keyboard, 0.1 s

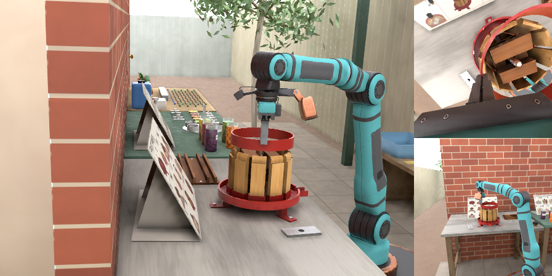R 186 347 1466, 0 100 0, 5 0 100, 2. Camera 594, 1 23 97, 100 -4 0

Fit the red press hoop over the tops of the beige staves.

> f1 s1 x2
